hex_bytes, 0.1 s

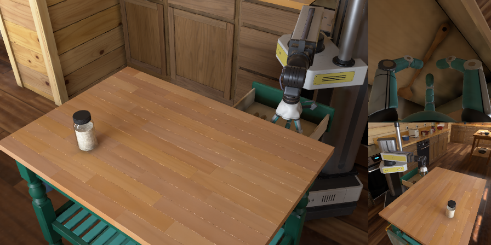R 362 974 1211, 0 100 0, -42 0 -91, 30, tips 0 -23 133, 20 12 133, -20 12 133. Camera 1791, -1 60 80, 100 2 0

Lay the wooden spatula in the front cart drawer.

80080377F800800800CA3800800800800800800800800800
